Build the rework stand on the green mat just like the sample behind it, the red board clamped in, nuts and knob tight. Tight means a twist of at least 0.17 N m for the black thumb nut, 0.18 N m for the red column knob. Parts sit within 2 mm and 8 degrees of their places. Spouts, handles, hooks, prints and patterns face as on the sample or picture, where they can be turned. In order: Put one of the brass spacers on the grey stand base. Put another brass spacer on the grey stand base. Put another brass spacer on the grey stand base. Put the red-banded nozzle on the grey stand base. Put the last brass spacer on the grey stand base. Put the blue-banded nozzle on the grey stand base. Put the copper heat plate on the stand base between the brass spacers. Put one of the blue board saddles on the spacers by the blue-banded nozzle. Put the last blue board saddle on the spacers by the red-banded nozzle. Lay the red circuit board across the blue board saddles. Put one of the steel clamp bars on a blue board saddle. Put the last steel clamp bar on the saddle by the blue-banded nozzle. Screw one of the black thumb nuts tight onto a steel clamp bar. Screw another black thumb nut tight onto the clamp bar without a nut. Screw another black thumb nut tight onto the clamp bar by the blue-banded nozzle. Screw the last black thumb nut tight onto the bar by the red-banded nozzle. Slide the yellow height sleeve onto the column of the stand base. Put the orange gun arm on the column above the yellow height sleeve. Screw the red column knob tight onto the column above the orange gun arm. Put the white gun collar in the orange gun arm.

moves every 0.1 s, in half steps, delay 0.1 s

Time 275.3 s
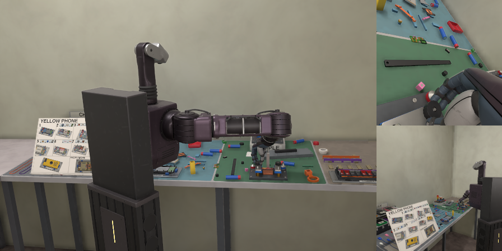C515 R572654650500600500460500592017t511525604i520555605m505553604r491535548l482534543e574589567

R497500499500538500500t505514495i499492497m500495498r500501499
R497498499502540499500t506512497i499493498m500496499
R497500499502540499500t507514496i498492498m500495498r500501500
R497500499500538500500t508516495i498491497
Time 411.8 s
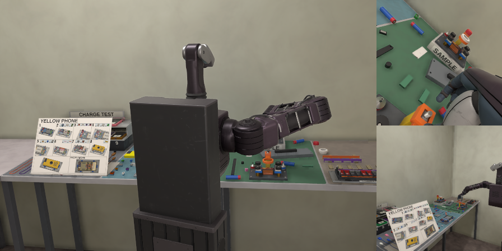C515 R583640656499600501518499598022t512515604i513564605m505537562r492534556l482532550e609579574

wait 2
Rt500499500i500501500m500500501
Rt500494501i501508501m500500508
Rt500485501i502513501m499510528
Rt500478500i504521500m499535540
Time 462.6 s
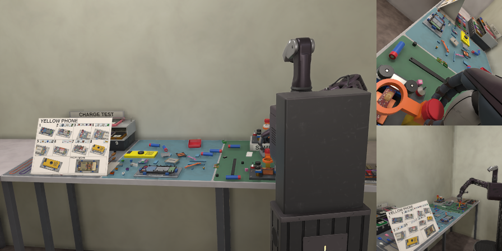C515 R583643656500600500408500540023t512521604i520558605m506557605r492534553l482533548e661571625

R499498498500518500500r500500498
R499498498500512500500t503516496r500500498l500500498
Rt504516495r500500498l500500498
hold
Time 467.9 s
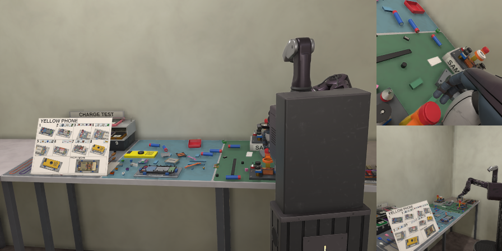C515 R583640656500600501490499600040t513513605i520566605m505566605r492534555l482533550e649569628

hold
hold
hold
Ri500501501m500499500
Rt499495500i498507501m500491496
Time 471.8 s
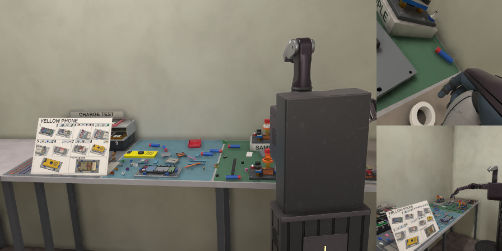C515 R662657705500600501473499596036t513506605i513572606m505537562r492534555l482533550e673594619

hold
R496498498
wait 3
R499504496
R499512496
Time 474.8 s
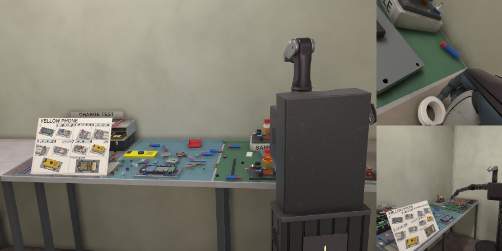C515 R662663705500600501473500596024t513513604i513563605m505537557r492534551l482533546e671598620

R497480495i500497500m500500501r500501500l500501500
R495450493500498500500t500502500i500498500m500500502r500500502l500500501
R477434474500496500500m500500503l500499502e534444479
R449442440500494500500r500500502
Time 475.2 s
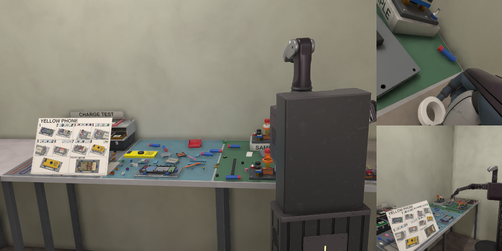C515 R660655703500600501472499596025t513513605i512564606m505537558r492534552l482533547e675592618

R428460414500494500500m500500502l500500502
R417472401498492501500t500502500r500500501
R413478402498492501500m500500501e536478461
R412478405498492501500m500500501r500500501
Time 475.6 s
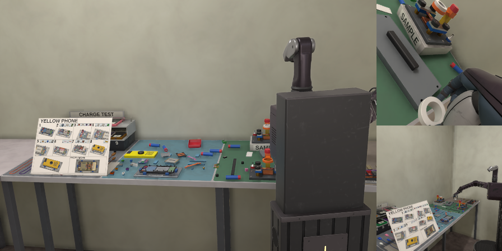C515 R645648684500600501467499594025t512512605i512564606m505537560r492534554l482533549e685582608

R412478408500494500500i500498500
R408478408500494500500
R403476412498492501500
R400476418498492501500
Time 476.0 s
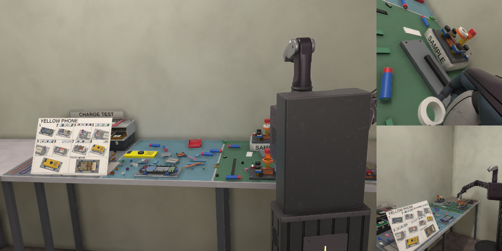C515 R626644665500600501463499593025t512512605i512564606m505536561r492534554l482533549e688580605

R396476426498492501500m500500501e467484533
R391476434498490501500e451478546
R389474441500490500500
R383472447500490500500
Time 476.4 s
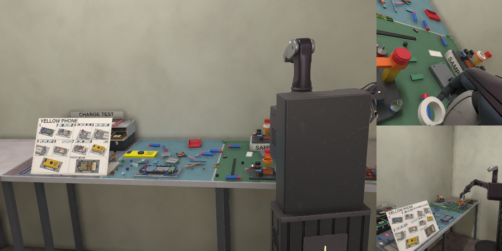C515 R604638651500600501457499590025t512512605i512564606m505536562r492534554l482533549e678577614

R387478452498492501500e410478560
R388488454498492501500e398472556
R413508465500492500500e413490543
R454536483e455520526
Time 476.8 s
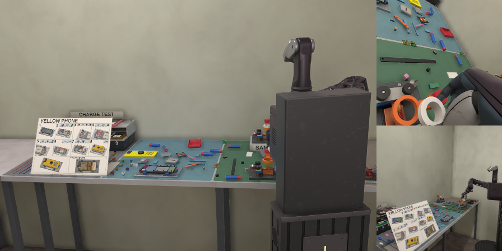C515 R582636642500600501452499588025t512512605i512564606m505536562r492534554l482533549e659572626

R488542494
R501524497
R499506498500498500500
hold
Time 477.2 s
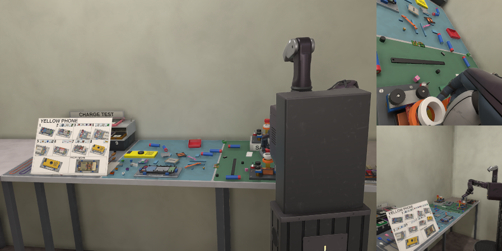C515 R581642641499600500451499587025t512512605i512564606m505536562r492534554l482533549e657577627

hold
R500502500499500503500
R500504500499500506500
R500506500
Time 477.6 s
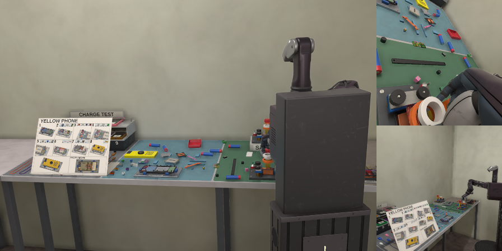C515 R581643641498600500451499587025t512512605i512564606m505536562r492534554l482533549e658578627

R497508499
R497510499
R498510497
R498510497
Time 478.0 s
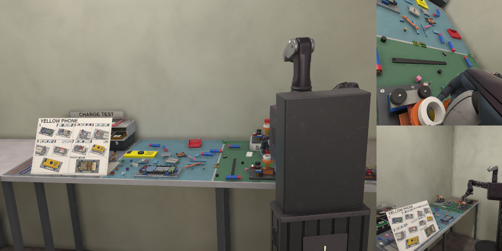C515 R581645641497600500450499587025t512512605i512564606m505536562r492534554l482533549e658579627

R499508498
hold
R499502498
hold
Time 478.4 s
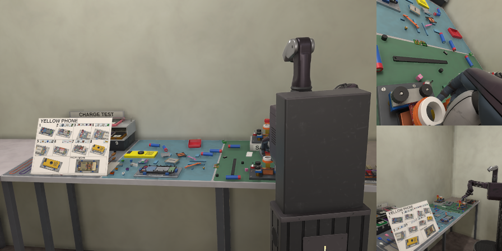C515 R581646641497600500450499587025t512512605i512564606m505536562r492534554l482533549e658580627

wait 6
Rt500501500i500499500
Rt500501500i500499500
Rt500498500i500502500
Rt500495500i500505500
Rt500489500i500512500
Rt500484499i500518499r500500501l500500501
R499500498i500513499
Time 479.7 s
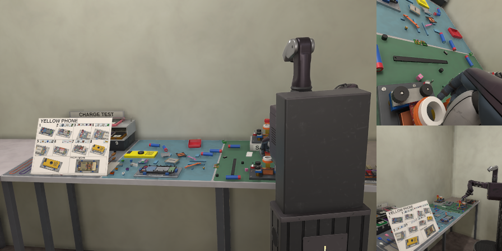C515 R581646641497600500450499587037t512505605i512573606m505536562r492534554l482533549e658580627

Rt500493499m500500501
Rt500498500
hold
hold
hold
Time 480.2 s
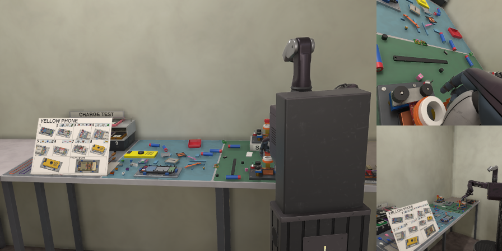C515 R581646641497600500450499587052t512495604i512583605m505536563r492534555l482533550e658580627

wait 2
R497496499
R497492499
R499482498
R499466498
R496450483
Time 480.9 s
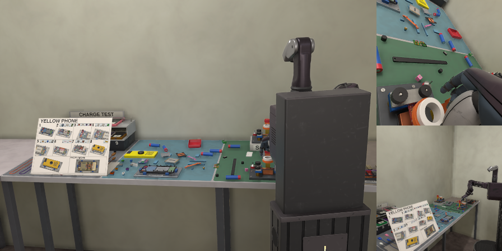C515 R581643641497600500450499587052t512495604i512583605m505536563r492534555l482533550e658578627

R492440460e493452493
R486438441e484446494
R485442435e475434493
R486452441e473434489
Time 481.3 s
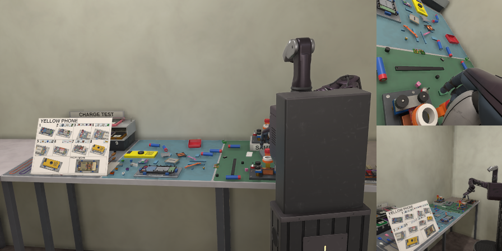C515 R579631633497600500450498587052t512495604i512583605m505536563r492534555l482533550e655567625

R489462452e475442488
R493476468e483458490
R497488485
hold
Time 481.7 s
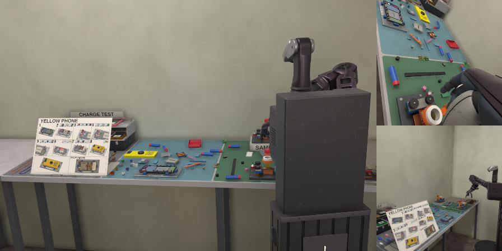C515 R578624624497600500451498587052t512495604i512583605m505536563r492534555l482533550e652557623

hold
hold
hold
hold
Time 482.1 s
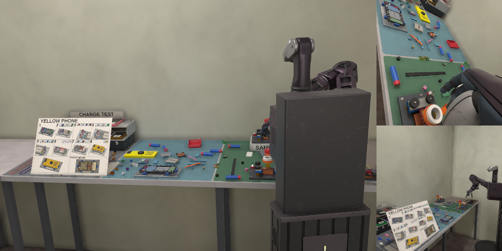C515 R578624624497600500450499587052t512495604i512583605m505536563r492534555l482533550e652558623

hold
hold
hold
hold
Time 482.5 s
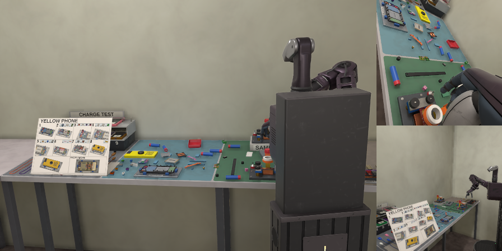C515 R578624624497600500450499587052t512495604i512583605m505536563r492534555l482533550e652558623

hold
hold
hold
hold
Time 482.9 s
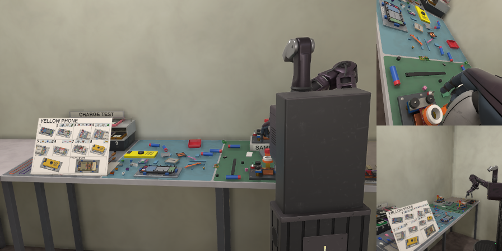C515 R578624624497600500450499587052t512495604i512583605m505536563r492534555l482533550e652558623

done
